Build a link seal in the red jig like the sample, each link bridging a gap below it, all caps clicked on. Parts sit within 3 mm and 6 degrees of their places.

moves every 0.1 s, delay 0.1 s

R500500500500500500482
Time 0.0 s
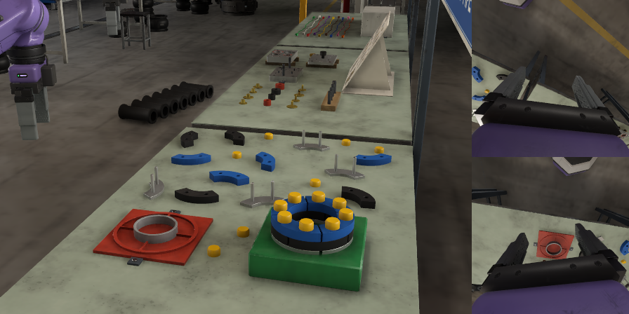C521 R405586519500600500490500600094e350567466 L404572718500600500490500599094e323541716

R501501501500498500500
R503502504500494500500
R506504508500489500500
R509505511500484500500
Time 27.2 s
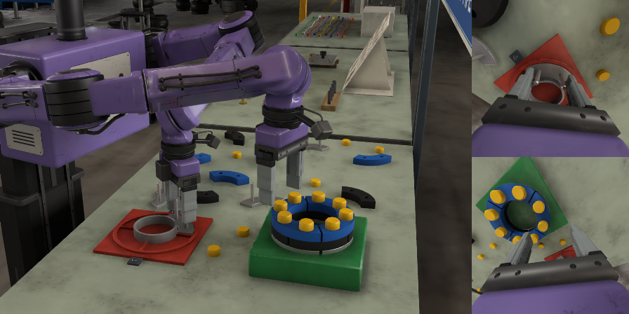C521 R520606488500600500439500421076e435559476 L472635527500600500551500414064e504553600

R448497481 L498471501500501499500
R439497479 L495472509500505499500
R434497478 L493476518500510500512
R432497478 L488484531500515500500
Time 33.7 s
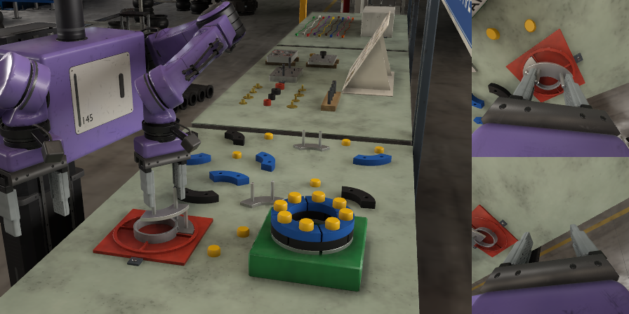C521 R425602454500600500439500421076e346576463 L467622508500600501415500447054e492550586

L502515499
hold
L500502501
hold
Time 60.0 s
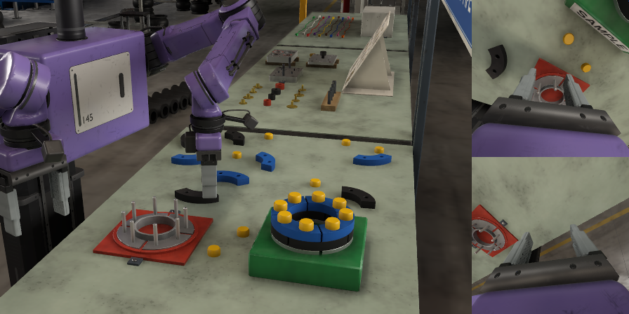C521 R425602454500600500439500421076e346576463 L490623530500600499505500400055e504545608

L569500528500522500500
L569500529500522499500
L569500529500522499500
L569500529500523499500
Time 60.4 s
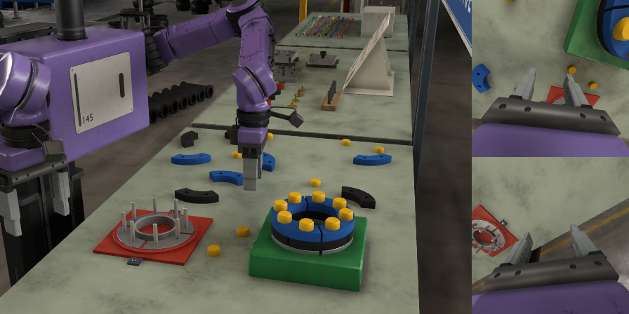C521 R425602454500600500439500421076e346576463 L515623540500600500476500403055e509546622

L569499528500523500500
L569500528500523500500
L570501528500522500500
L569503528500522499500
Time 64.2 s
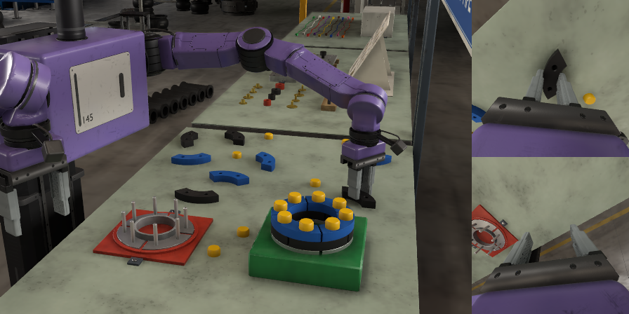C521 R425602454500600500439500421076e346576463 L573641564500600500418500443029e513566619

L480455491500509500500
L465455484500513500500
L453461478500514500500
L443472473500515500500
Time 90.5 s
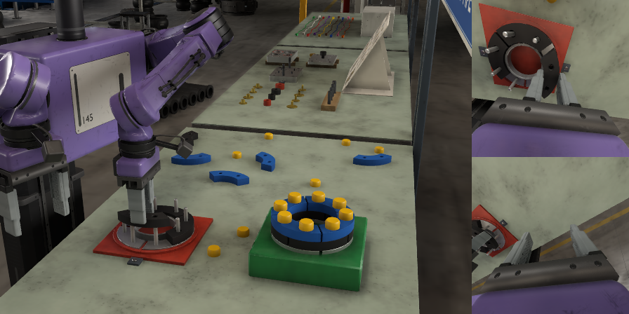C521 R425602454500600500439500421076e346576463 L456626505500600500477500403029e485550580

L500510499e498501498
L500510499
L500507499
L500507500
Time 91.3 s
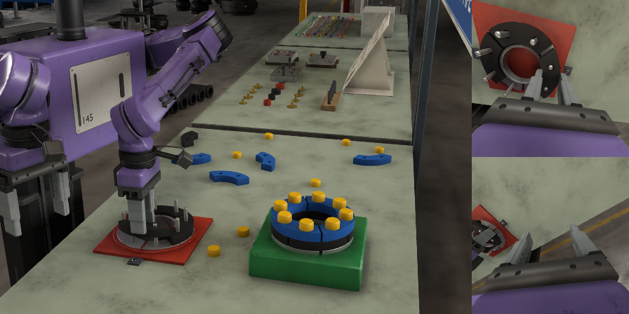C521 R425602454500600500439500421076e346576463 L456632504500600500477500403033e485551579

L500508500
L500508501
L500508501
L500507500
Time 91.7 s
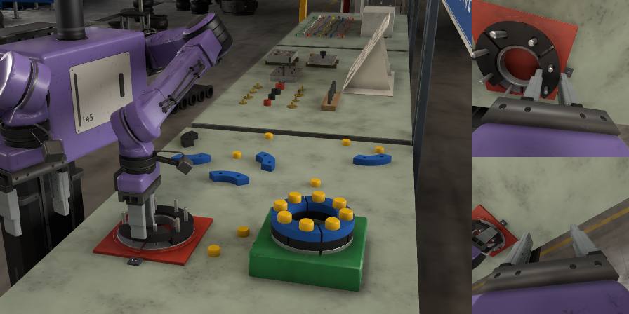C521 R425602454500600500439500421076e346576463 L456634504500600500477500403033e485553579

L500507500
L500507500
L500506500
hold
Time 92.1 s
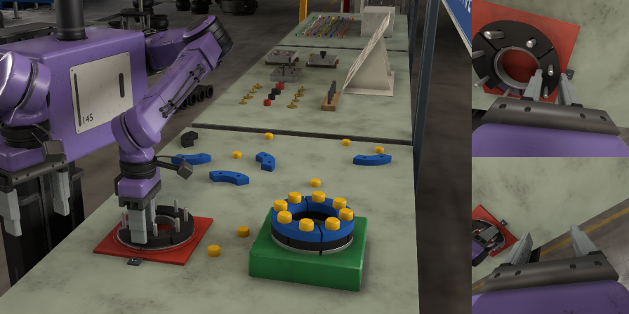C521 R425602454500600500439500421076e346576463 L456637504500600500477500403033e485554578

hold
hold
L500501501500500500510
hold
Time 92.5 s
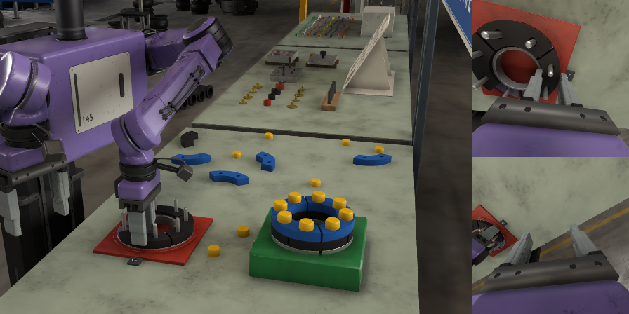C521 R425602454500600500439500421076e346576463 L456637504501600500477500403034e485554578

hold
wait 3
L500490501
L500479501
L500463500
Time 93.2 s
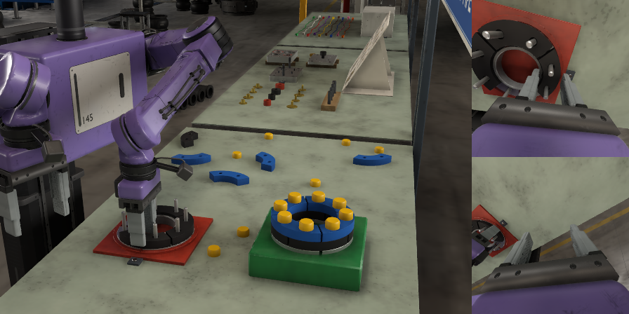C521 R425602454500600500439500421076e346576463 L456636505501600500477500403043e485554578

L500455500
L500457500
L500466500
L500480500501500501500
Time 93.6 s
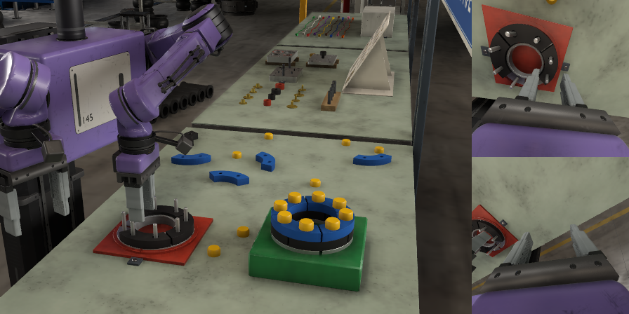C521 R425602454500600500439500421076e346576463 L456623504501600500477500403043e485548580

L500490500
hold
L500499500500500500500
hold
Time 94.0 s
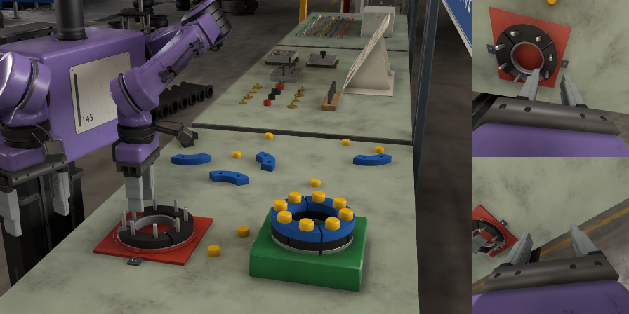C521 R425602454500600500439500421076e346576463 L456619504500600500477500403043e484546581

hold
B498500503
B491500514
B480500528
R500498502 B470499541
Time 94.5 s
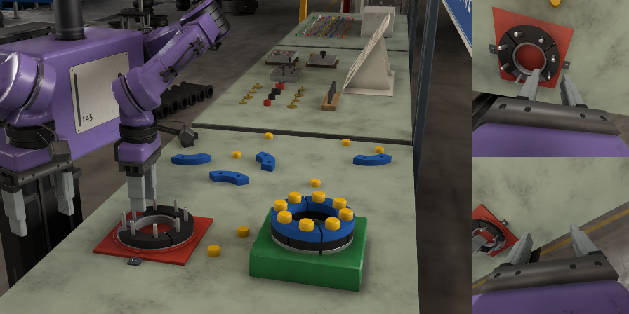C521 R428603455500600500442500419076e348576463 L457619507500600501481501402043e483546583

L498498504 B461499549
R499498503 B454498558
L499500501 B450498566
B448497572
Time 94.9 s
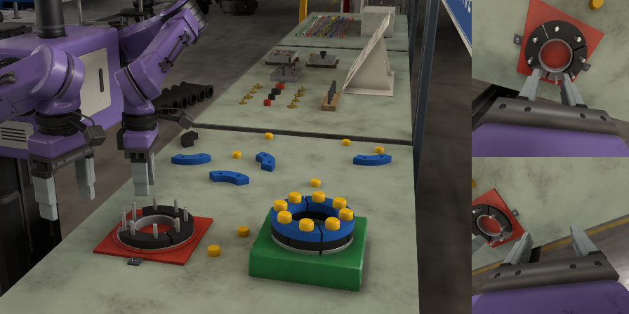C521 R434602469500600500456500410076e354575462 L454619525500600500497500400043e469545602

B449497572
B451498570
B456498562
B463499553
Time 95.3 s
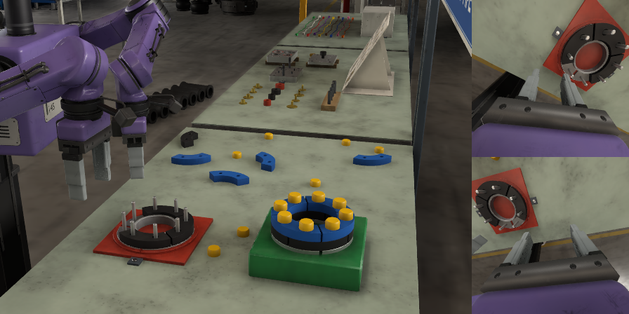C521 R438602487500600500475500403076e362575464 L446619546500600500517500402043e445546625

B472499541
R501501499 B482500525
L502501499 B492500513
R501501498 L501500498 B499500513
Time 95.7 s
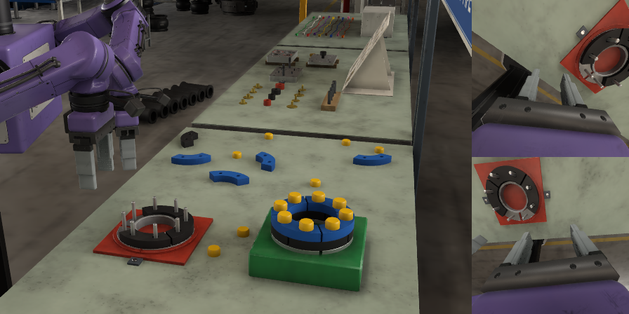C521 R438602496500600500485500401076e365575465 L440619555500600500528500404043e428546636

L501500499 B502500529
B501500549
R502499503 L501500503 B500500562
B500500566
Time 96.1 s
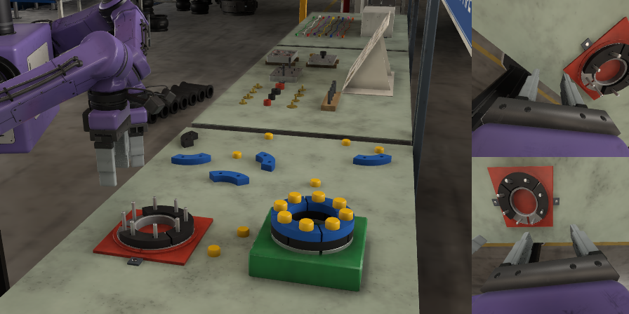C521 R448602503500600500494500400076e374576467 L445619563500600501536501407043e426545641

B500500562
B500500552
B500500535
R499500499 B501500516
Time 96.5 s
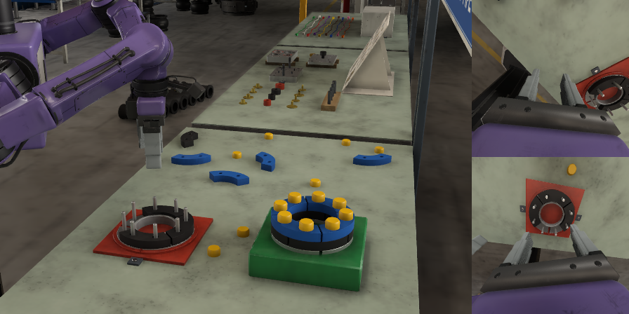C521 R463602523500600500512500401076e400575474 L449619581500600500552500414043e416546655

R498500498 L499500499
hold
hold
hold
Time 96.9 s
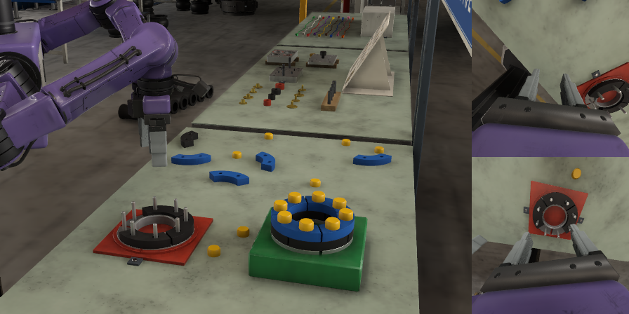C521 R463602523500600500512500401076e401576475 L450619581500600500552500415043e416546656

hold
R500501512500497500480 L500488501
R500503525500493500500 L499476503
R500506544500488500500 L495462514
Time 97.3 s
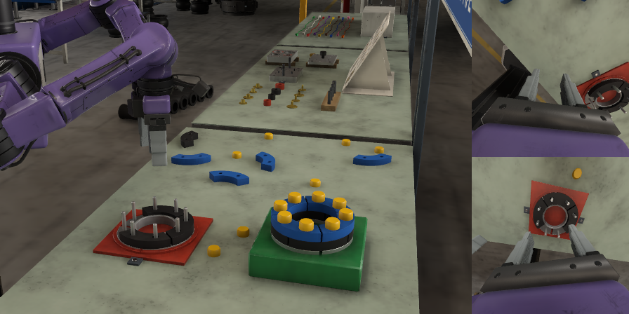C521 R463603526500600500515500401056e402575475 L450616581500600500552500415043e415544656

R500508558500485500500 L491457530
R500509568500482500500 L486460547
R500510573500481500500 L483468559
R500510574500480500500 L480478566
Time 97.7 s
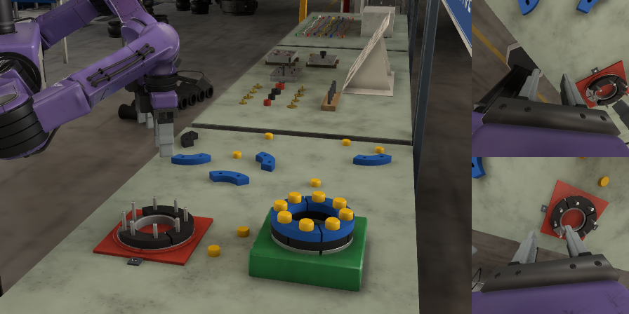C521 R463605546500600499533499406056e415568480 L446603593500600500552500415043e412536669

R499511574501480500500 L478486569
R500511574501480500500 L478492570
R500511574501480500500e551484546 L477496571
R500510574501480500500e549488551 L477499571
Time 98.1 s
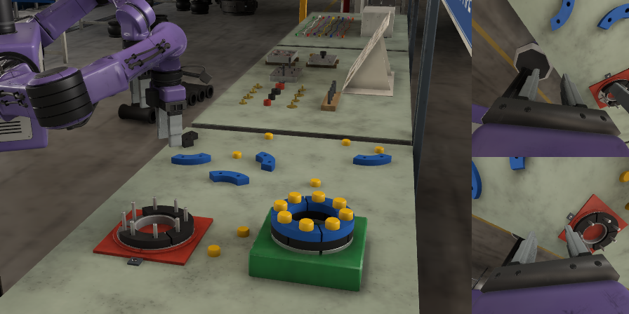C521 R463608567500600499551499414056e428562489 L440600613500600500552499415043e406533686

R500511574501480500500e546493556 L477500571
R500510574501480500500 L478500571
R500511575501480500500 L478500571
R500510575501480500500 L477501571
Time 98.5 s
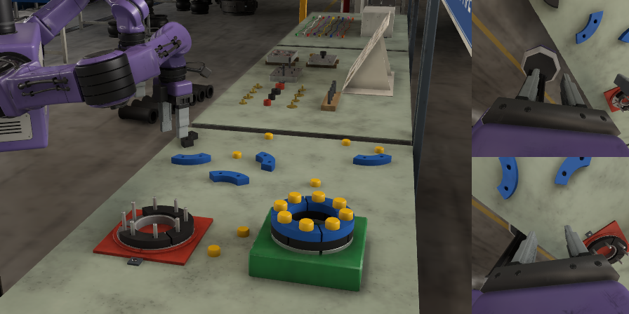C521 R463612594500600499571499430056e446557512 L432599639500600500552499415043e389534711

R500511575501480499500 L477501571
R500510574502480499500 L477501571
R500510574502480499500 L478500571
R500510574501480500500 L478500571
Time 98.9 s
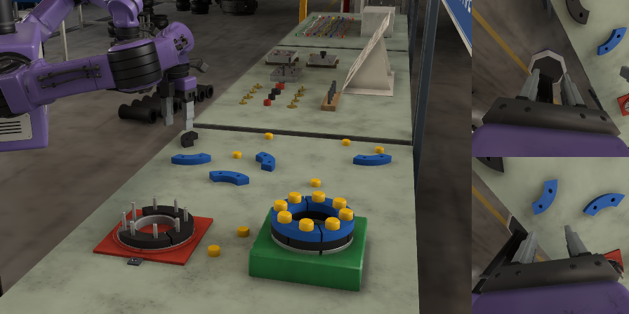C521 R463616618500600499585500448056e454557535 L424599662500600499552499415043e369540725

R500510574501480500500 L478500571
R500511574501480500500 L477501571
R501512574501480500500 L477501571
R501518572501480499500 L477501571
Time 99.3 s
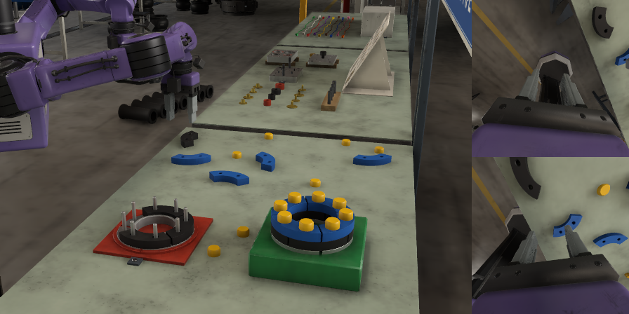C521 R463619642499600499595500468056e453558559 L417599685500600499552499415043e348553733

R501525567501481499500 L478501570
R500534555501485499500 L478502570
R500540541 L478503569
R501536524 L479505564e472544495
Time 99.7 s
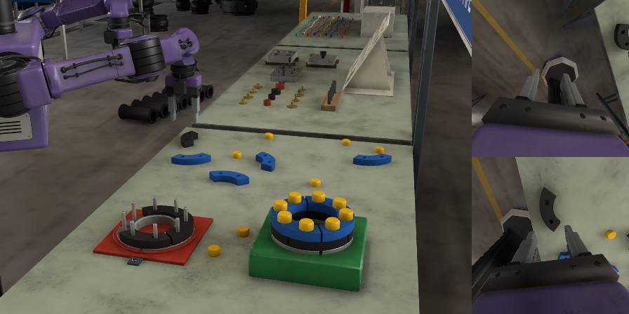C521 R462627660500600499599500485056e449562576 L410599706501600499552499414043e337567735

R501528511 L482505555e476531494
R501515503 L486506541e483518494
L491505527
L496504514
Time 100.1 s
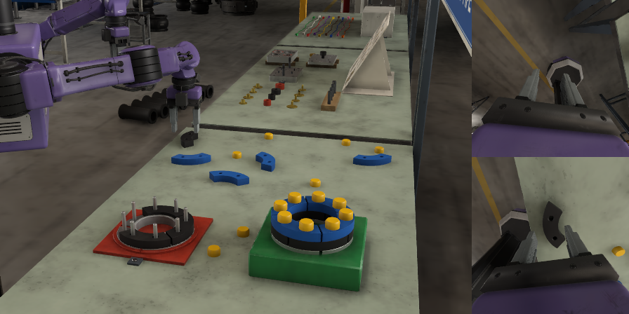C521 R462636664500600500599500486056e446569583 L404601723500600499552499415043e328580733

hold
hold
hold
hold
R502506501
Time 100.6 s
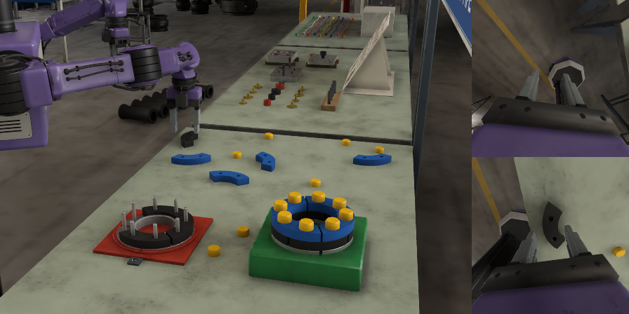C521 R463636664500600500599500486056e446569583 L404602725500600500552500415043e328581732

R503512502
R503515502
R502513501 L500500500
R500508500
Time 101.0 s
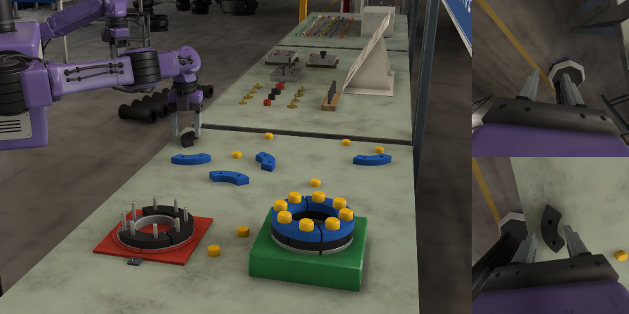C521 R463640665500600500599500486056e445571584 L404602725500600500552500415043e328581732

hold
hold
R500500500500500501460
R500500500500500501460
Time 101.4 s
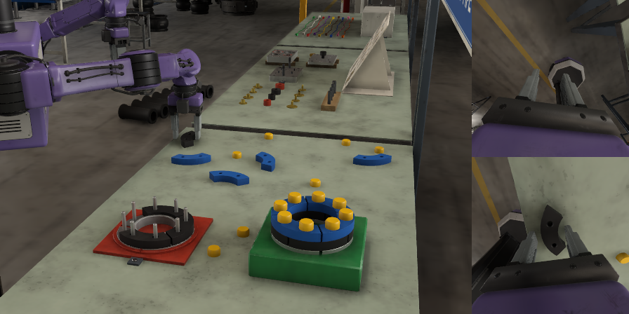C521 R463641665500600500599500486038e445572584 L404602725500600500552500415043e328581732

R500500500500500500462
hold
hold
hold
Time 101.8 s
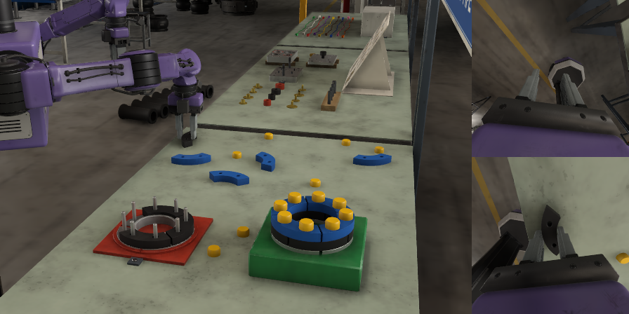C521 R463641665500600500599500486029e445572584 L404602725500600500552500415043e328581732

R500492499
R500481497
R499466490501501500500e509485485
R497456479e513476474
R495455464500502501500e517473458
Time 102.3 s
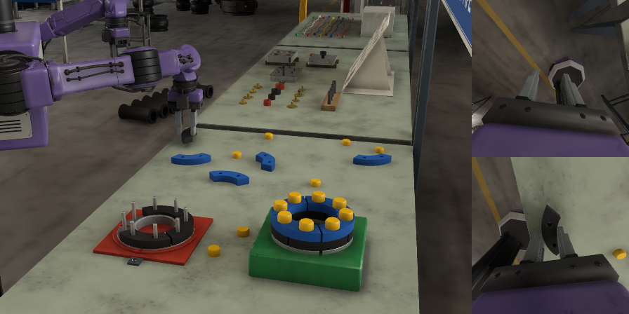C521 R463637664500600500599500486029e446569582 L404602725500600500552500415043e328581732

R494461449e519475446
R492471438499502501500e518479437
R491480433
R490488430499502501500
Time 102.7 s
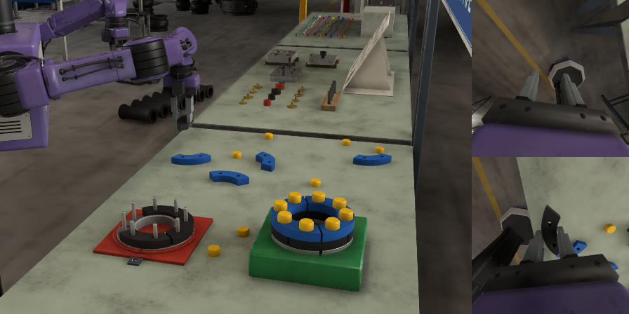C521 R461623647500600501599500484029e454560561 L404602725500600500552500415043e328581733

R489492429
R489496428499502501500
R489498428
R490500428499502500500
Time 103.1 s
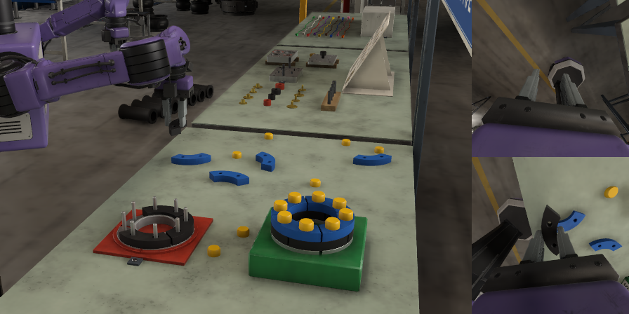C521 R458620624500600501598500482029e454558537 L404602725500600500552500415043e328581733

R490500428499502500500
R490501428
R490500428499502501500
R490501428
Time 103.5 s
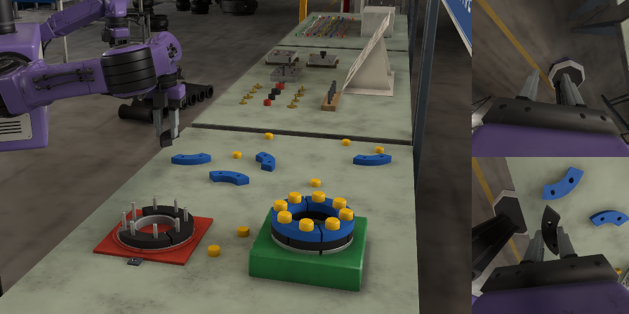C521 R455620601501600501598500481029e448558514 L404602725500600500552500415043e328581733

R489500428499502501500
R489501428
R489500429499502500500
R490500429
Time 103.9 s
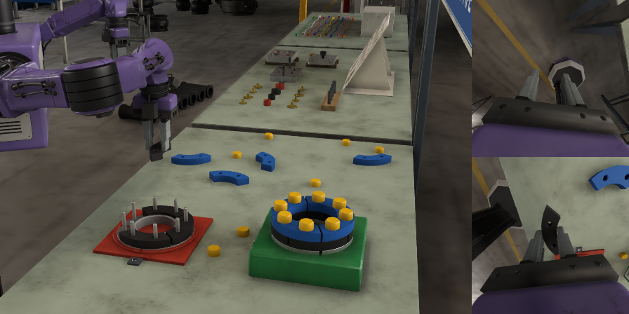C521 R452620577500600501598500479029e432562492 L404602725500600500552500415043e328581733

R490501429499502500500
R490501429
R489502429499502501500
R489503429e424536476
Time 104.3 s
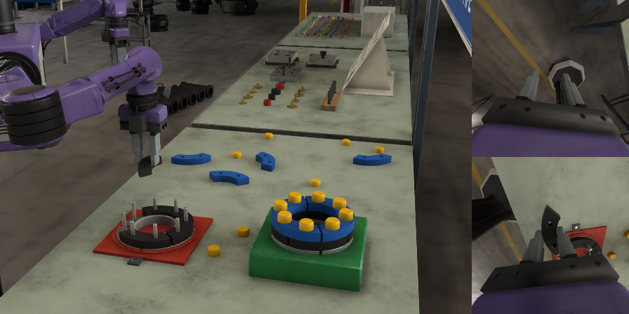C521 R450620557501600501597500477029e415569480 L404602725500600500552500415043e328581733

R489504429499502501500
R490506434
R492507443
R494509459499501500500
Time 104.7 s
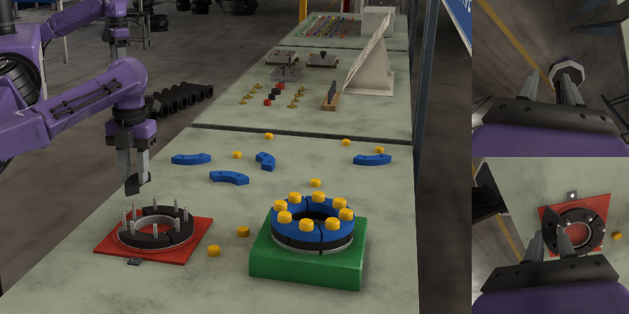C521 R446621532500600501597500475029e385582473 L404602725500600500552500415043e328581733

R497509474
hold
R500503495
hold
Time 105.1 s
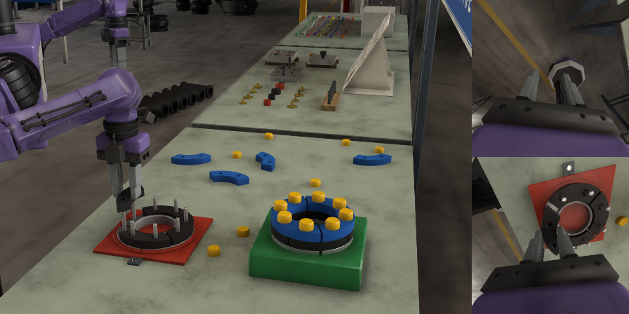C521 R445624523500600501597500474029e379583473 L404602725500600500552500415043e328581733

hold
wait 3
R499501500
R498503500500501501500
R498505500
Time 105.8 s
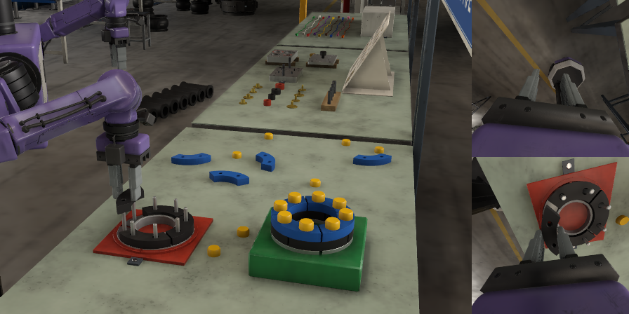C521 R445624523500600500597500474029e379583473 L404602725500600500552500415043e328581733

R498506500
R499506500
R499507500
R500507500
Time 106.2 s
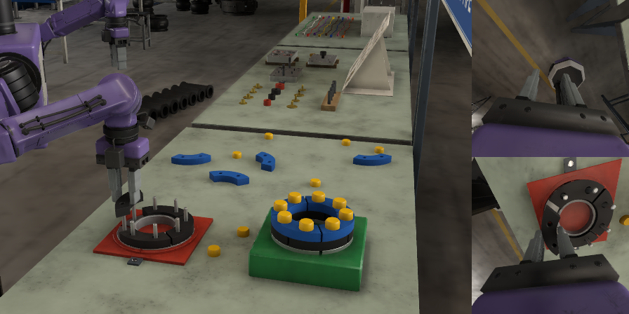C521 R445626523499600500596501473029e378583473 L404602725500600500552500415043e328581733

R500507500
R499508500
R499510500
R499509500
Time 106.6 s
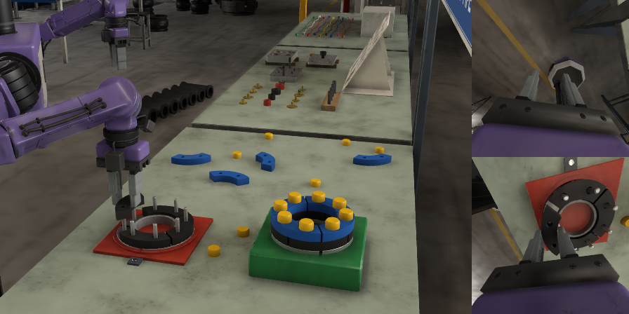C521 R445628523499600500596501474031e378583474 L404602725500600500552500415043e328581733

R500507500
R500506500
R500507500
R500507500
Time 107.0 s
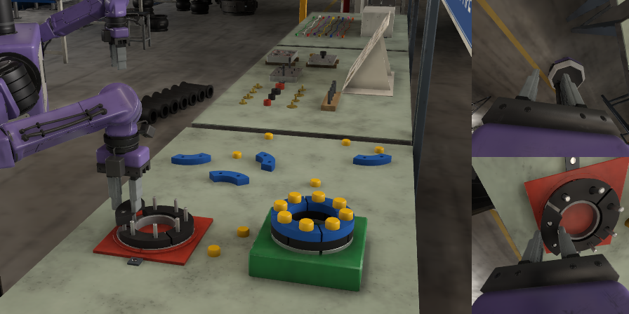C521 R445630523499600500596501473033e378584474 L404602725500600500552500415043e328581733

R500507500
R500506500
R500506500
R500507500
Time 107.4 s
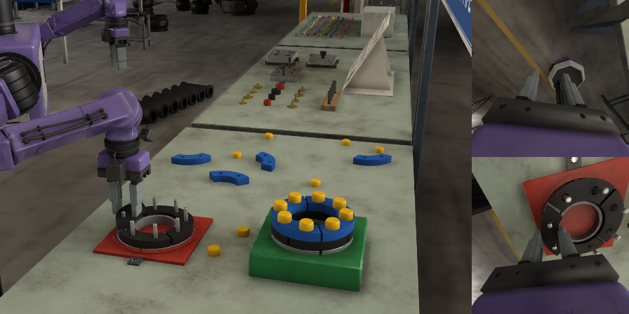C521 R445633523499600500596501473033e377584474 L404602725500600500552500415043e328581733

R500507500
R500507500
R500506500
R500506500
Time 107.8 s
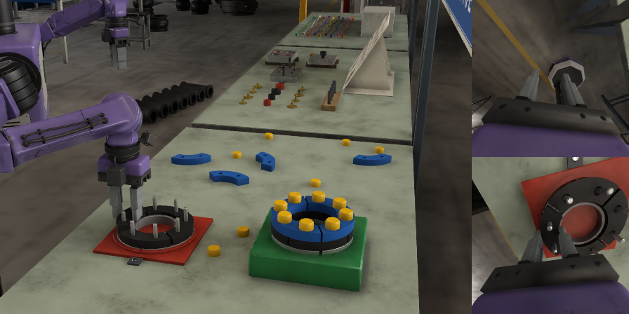C521 R445636523499600500596501473033e377584474 L404602725500600500552500415043e328581733

R500506500
R500506500
hold
hold
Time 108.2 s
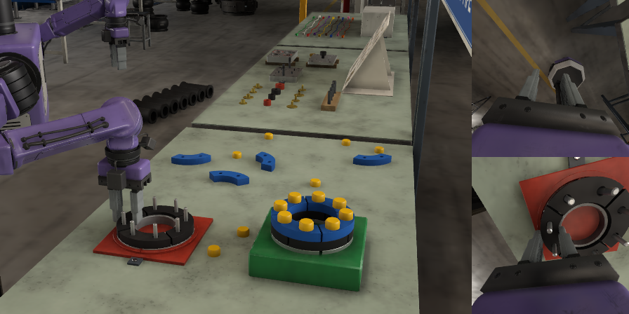C521 R445637523499600500596501473033e377584474 L404602725500600500552500415043e328581733

hold
hold
R500501500500500500510
hold
hold
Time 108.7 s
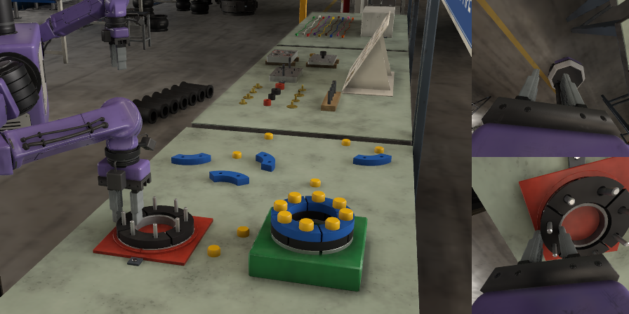C521 R445637523500600500596500473043e377584474 L404602725500600500552500415043e328581733

hold
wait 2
R500493500
R500485500500500500500
R500473500
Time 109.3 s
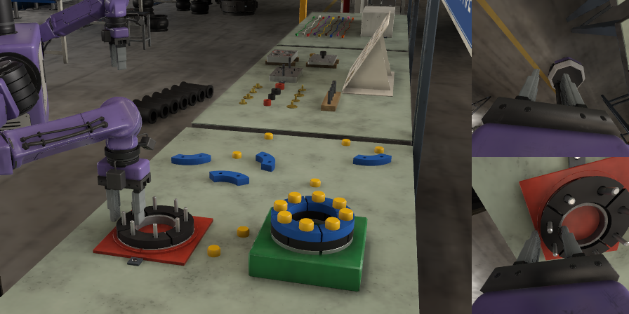C521 R445636523500600500596500473043e377584474 L404602725500600500552500415043e328581733

R501466502500501500500
R503468514500505500500
R507475528499510500512
R512484545500515500500
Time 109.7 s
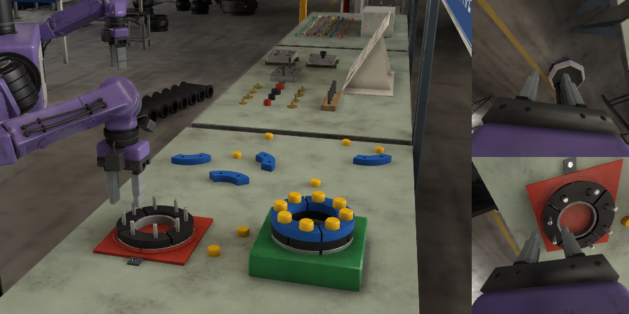C521 R445626525500600500596500470043e379583473 L404602725500600500552500415043e328581733

R515491556500518500500
R517494563500520500500
R517497565500521500500
R517498566500521500500
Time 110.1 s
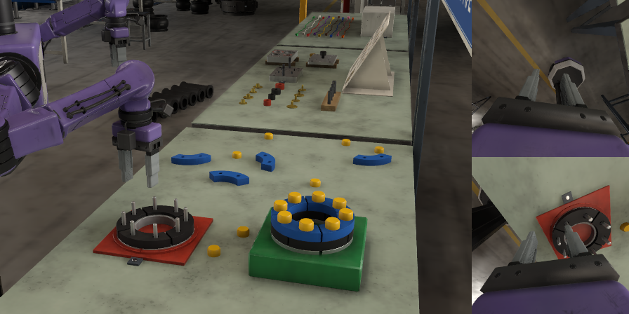C521 R451623546500600499586500449055e406575476 L404602725500600500552500415043e328581733

R517499567501521500500
R517500567501521500500
R517500567501521499500
R518500568501521499500
